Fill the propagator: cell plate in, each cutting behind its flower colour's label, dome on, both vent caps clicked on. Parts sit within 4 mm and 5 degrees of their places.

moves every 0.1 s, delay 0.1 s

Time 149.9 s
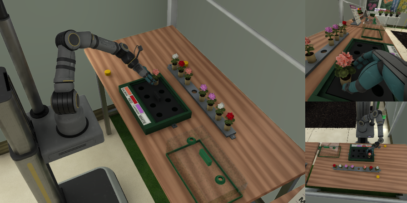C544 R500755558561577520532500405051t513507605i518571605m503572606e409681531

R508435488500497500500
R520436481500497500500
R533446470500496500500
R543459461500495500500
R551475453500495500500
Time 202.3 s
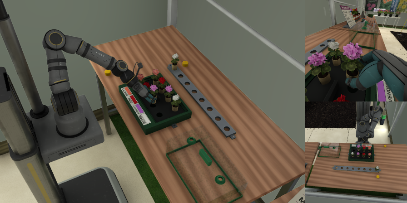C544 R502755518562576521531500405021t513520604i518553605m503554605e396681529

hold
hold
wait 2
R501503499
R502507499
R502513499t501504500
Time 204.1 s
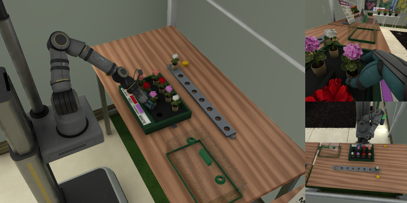C544 R501763517561576520531500405021t513520605i518553606m503554605e398686534

Rt500498500i500502500m500502500
Rt500498500i500503500m500503500
R500501499t500497500i500503500m500503500
R499500499t500493500i500510500m500509500
R497498498t500488500i500514500m500514500e496493494
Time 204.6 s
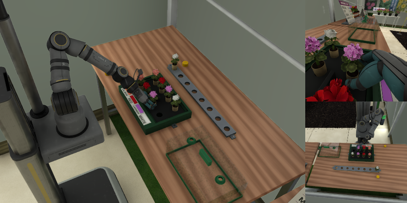C544 R501763517561576520531500405031t512516605i518559606m503559605e398686534

R493493497t500491500i500513500m500512500e491490490
R488486495e485485484
R484474494500498499500e477479474
R484461493500496500500e473473464
R494450497500493500500e479469457
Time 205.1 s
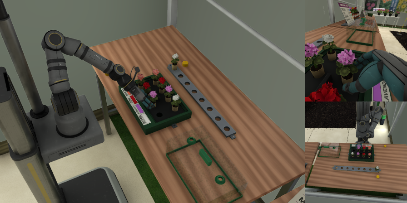C544 R497757516562576521532500405052t512507605i518572606m503571605e394683530

R508446502500490500500e491469457
R528452510500487500500
R545462517500486500500
R557477525500486500500
R561489532500486500500
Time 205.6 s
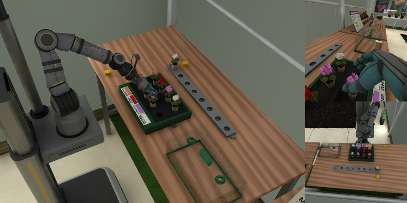C544 R504739520557576530545501411052t512507605i518572606m503571605e392672516

R558501541500486499500
R550509549500486499500
R539517557500486499500
R529522563501485500500
R519526566501485500500
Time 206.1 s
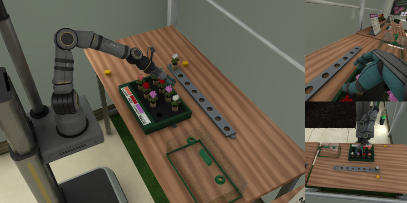C544 R524740539551576540562499422052t512507605i518572606m503571605e414674523

R512528568501485500500
R507530569501486500500
R505530569500487501500
R504530569500487501500
R504529568500488500500
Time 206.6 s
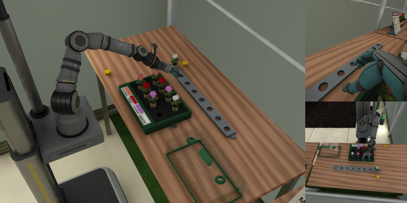C544 R528749564543576548574500433052t512507605i518572606m503571605e420682530

R504528565501488500500
R504526559501489500500
R503521548501491500500
R502517536501493500500
R501511522
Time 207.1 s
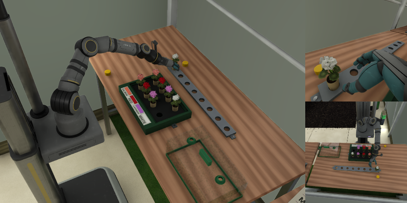C544 R529759589536576554584500445052t512507605i518572606m503571605e428696537

R501506511
hold
R500501501500499500500
hold
hold
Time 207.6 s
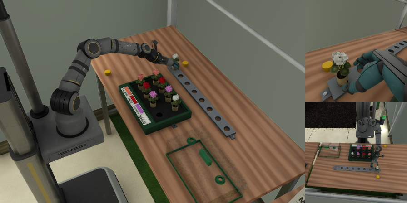C544 R529760592534576555585500447052t512507605i518572606m503571605e429698538

R504506504t500502500i500498500m500497500
R507511509t500504500i500496500m500495500
R510515513m500495500
R510515514t500503500i500496500m500495500
R509513512t500504500i500495500m500495500
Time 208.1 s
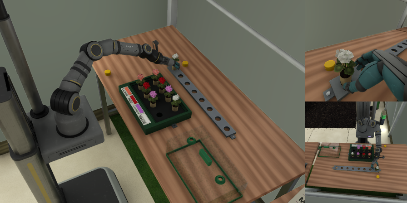C544 R531764595534576555585500447044t512510605i518568606m503566605e433703538

R506510510i500495500m500495500
Rt500504500i500494500m500495500
R502504502t500504500i500494500m500495500
R501502500t500505500i500494500m500495500
Rt500505500i500493500m500495500
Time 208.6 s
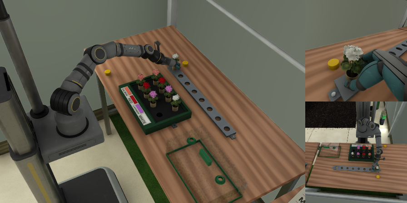C544 R533766598534576555585500447030t513516605i518559606m503558605e435707539

Rt500506500i500493500m500495500
Rt500501500i500493500m500495500
Rt500505499i500497499m500499499
Rt501506498
R500499500
R501491500
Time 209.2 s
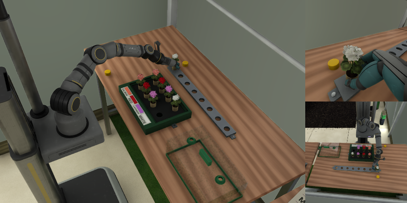C544 R533766598534576555585500447024t513518605i518554606m503555605e435707539

R501480499i499497499
R501467499e502478491
R500459499
R500460499
R500467499
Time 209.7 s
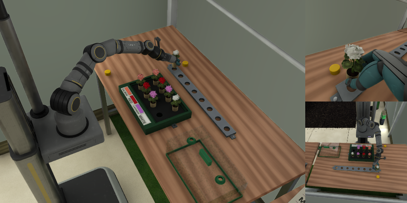C544 R533756598534576555585500447023t513519604i517555605m503555605e435700536

R500479499
Rt500503500
hold
hold
hold
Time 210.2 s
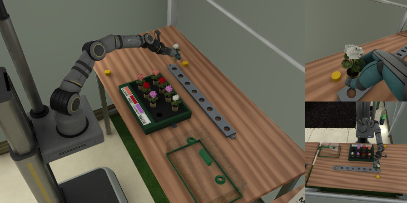C544 R533749598534576555585500447023t513519604i517555605m503555605e435697535

hold
hold
B498497500
Rt499504499i500497499m500498500 B491487500
B483474500
B475462500
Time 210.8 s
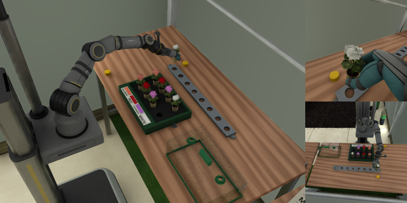C544 R533750595534577555585500447023t512519604i517554605m503555605e435697533

B470455500
B469453500
B471456500
B477464500
B484476500
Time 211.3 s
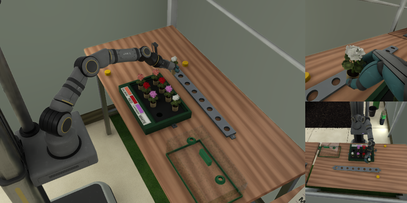C544 R529749564534576555585500447022t512519604i517554605m503555605e431697502

B493490500
hold
hold
hold
hold
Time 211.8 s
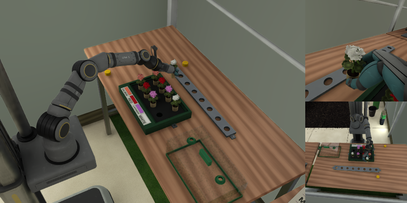C544 R529749562534576555585500447022t512520604i517554605m503554605e431697499

R497495489500502500500
R494488479500504500500
R489478465500508500500
R485471454500510500500t501503500
R482466445500512500500
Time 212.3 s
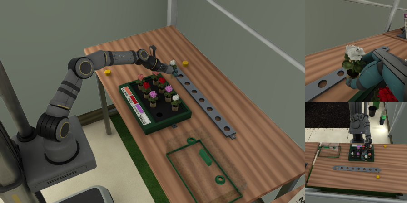C544 R527745556537576553582500443022t512520604i517554605m503554605e427693498

R481464440500513500500
R480466436500515501500
R479471434500516501500
R478483431500518501500
R478498431500519500500
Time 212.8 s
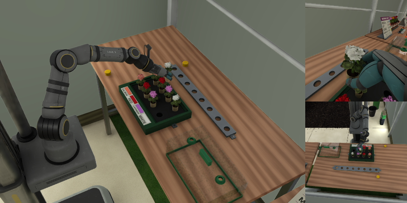C544 R518731530547576545569500428022t512520604i517554605m503554605e412675488

R479518434500518500500
R482535441499517500500
R485547450499516500500
R487551459499514500500
R490546468500511500500
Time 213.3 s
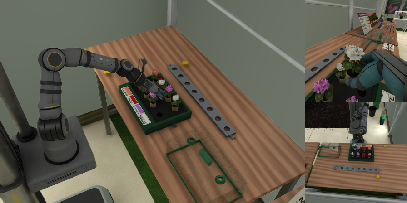C544 R512741509555576534553500415022t512520604i517554605m503554605e405674487

R493538476500509500500
R496532485
R498528491
R499520495
R500512497
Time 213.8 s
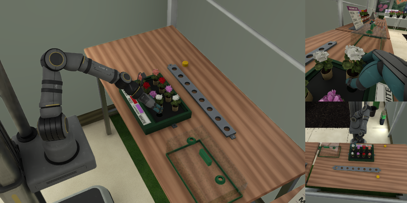C544 R509755501558576529545500411022t512520604i517554605m503554605e403681495

R500506498500500501500
hold
hold
hold
R501504500
R501508500499500501500
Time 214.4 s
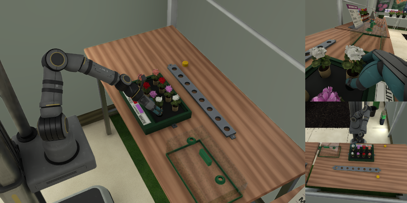C544 R509756501558576529545500411022t512520604i517554605m503554605e404682496

R501514499
R501518499
R501519499500500500500
R501517499
R501512499
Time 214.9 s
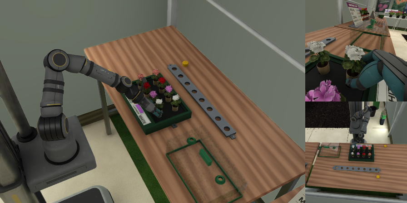C544 R509762501557577528545499411022t512520604i517554605m503554605e405685499

hold
hold
hold
hold
R500500500t500502500i500499500
Rt499500500i499500500m500501500
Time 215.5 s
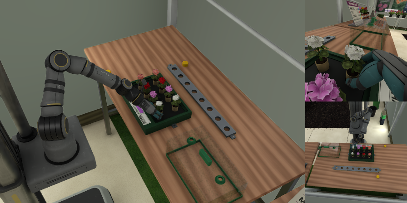C544 R509763501558577528545500410022t513520604i517554605m503554605e405686499

Rt500499500i500501500
R500500499t500498500i500502500m500502500
R499499498t500497500i500503500m500503500
R497497497t500497500i500503500m500503500
R493493495t500492500i500510500m500510500
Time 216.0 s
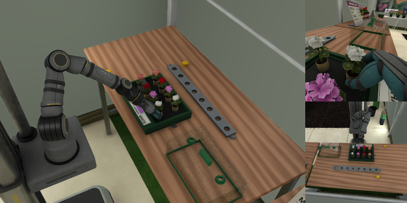C544 R509763501557577528545500411027t512517605i517557605m503557605e404686499

R489487493i500511500m500511500
R486481492
R485476492499499500500
R489472493498496501500i501502500
R495469495496492501500
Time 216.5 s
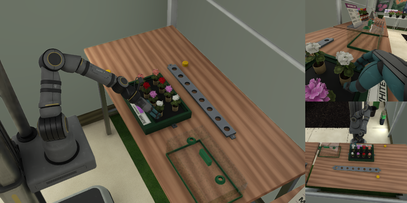C544 R504756499557577528545499411045t512510605i517568605m503568605e398680494

R504464495494487502500
R513461494491483502500
R521465492491482502500
R527472491490482502500
R534481489490481503500
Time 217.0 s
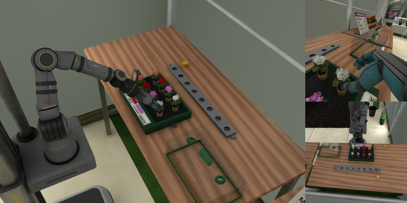C544 R507742497550581531561493421046t512510605i518569605m503568605e400670482

R540487488490479503500
R549492484489478503500
R555494479489477502500
R556496472489477502500
R553496465490478502500
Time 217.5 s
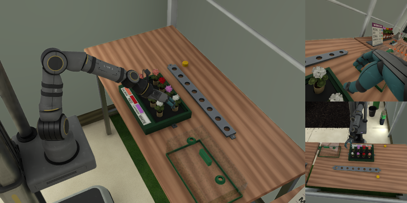C544 R521738492538587531579487440046t512510605i518569605m503568605e413667476

R544495462491479502500
R535494462491480502500
R528493460491480502500
R525492457490478502500
R522491450489477502500
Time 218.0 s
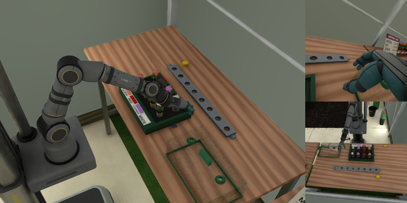C544 R538737477525593527594484469046t512510605i518569605m503568605e432667455

R521490444489477502500e517508443
R519489440489476502500
R518489438489476502500
R517490437489476502500
R517490436489476502500
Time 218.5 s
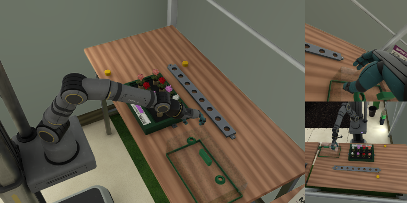C544 R545733456514597519599485502046t512510605i518569605m503568605e438671434

R517491437489476502500
R517492438489477502500
R515493444490480502500
R512495452491483502500
R509497465493486502500
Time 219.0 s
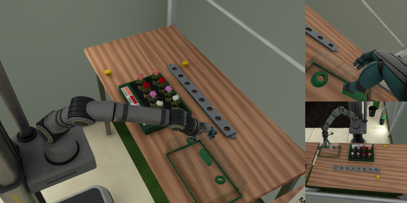C544 R551729432507599508594491533046t512510605i518569605m503568605e447683422

R506501476494489501500
R504507485496493501500
R503513489
R502512493
R501508496
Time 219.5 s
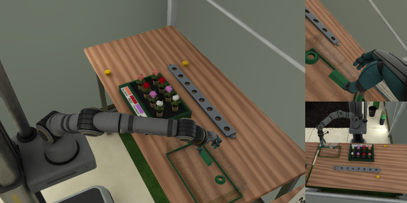C544 R553731423504600502590495544046t512510605i518569605m503568605e452690420

hold
hold
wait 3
R500501501
R500501502
hold
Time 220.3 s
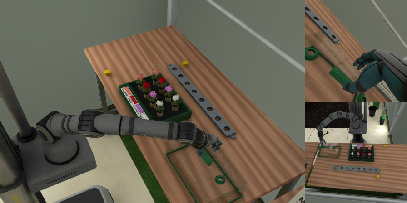C544 R553732423505600502590495544046t512510605i518569605m503568605e452690420

hold
hold
hold
R499510501t501505500i500495500m500495500
R500519502
R500526502t500505500i500495500m500495500
